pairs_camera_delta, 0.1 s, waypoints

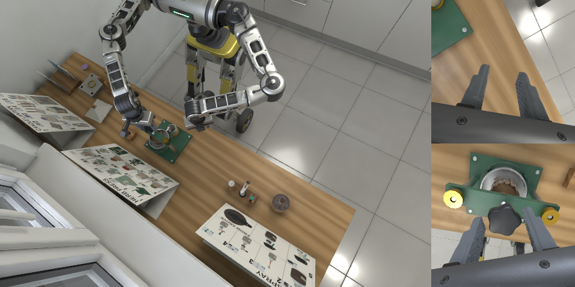R -284 -65 1042, 13 35 93, -98 -10 18, 50. L -59 -74 1091, 10 22 97, 96 -26 -4, 36. Base. Camera 1128, -13 -35 -93

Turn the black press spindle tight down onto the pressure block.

R: position x=-1 y=+0 z=+0 rotation rx=-6.8 ry=-17.8 rz=-47.5 grip=+1 | L: position x=-1 y=+0 z=-1 | base forward=+0 left=+0 turn_left=+0.0
